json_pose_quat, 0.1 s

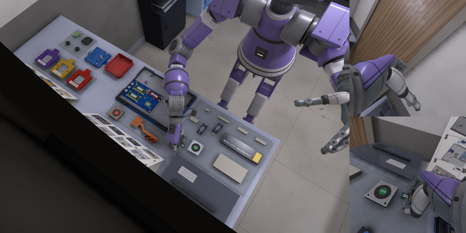R 535 -91 -2, -4 34 -94, 99 12 0, 8, tips 18 30 107, 18 62 108, 7 44 68, -10 40 60. L 486 247 576, 79 -56 -24, -56 -82 5, 96, tips 15 12 123, 21 -106 124, 4 -106 125, -13 -107 122. Base. Camera 848 133 1089, -35 -28 -90, -58 81 -3
{"right": {"position": [0.535, -0.091, -0.002], "rotation": [0.131, -0.655, -0.735, -0.115], "gripper": 0.008, "thumb": [0.018, 0.030, 0.107], "index": [0.018, 0.062, 0.108], "middle": [0.007, 0.044, 0.068], "ring": [-0.010, 0.040, 0.060]}, "left": {"position": [0.486, 0.247, 0.576], "rotation": [0.199, 0.757, -0.219, 0.582], "gripper": 0.096, "thumb": [0.015, 0.012, 0.123], "index": [0.021, -0.106, 0.124], "middle": [0.004, -0.106, 0.125], "ring": [-0.013, -0.107, 0.122]}, "base": [0.000, 0.000, 0.000]}

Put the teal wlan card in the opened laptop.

{"right": {"position": [0.535, -0.091, -0.001], "gripper": 0.000, "thumb": [0.017, 0.034, 0.104], "index": [0.019, 0.056, 0.105], "middle": [0.007, 0.044, 0.065], "ring": [-0.010, 0.040, 0.058]}}
